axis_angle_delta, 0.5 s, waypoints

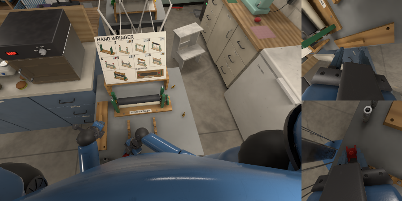R 213 124 25, -31 48 -82, 84 54 1, 31. L 369 262 154, 49 8 -87, -71 60 -35, 49. Base. Head -7 62. Camera 94 -8 930, 47 -6 -88, -12 -99 0

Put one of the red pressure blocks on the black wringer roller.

right position: 3.2 -2.2 5.3; rotation: -0.28 -0.31 -0.91 11.6; gripper: 2.5
left position: 0.0 0.0 0.0
base: 0.0 0.0 0.0
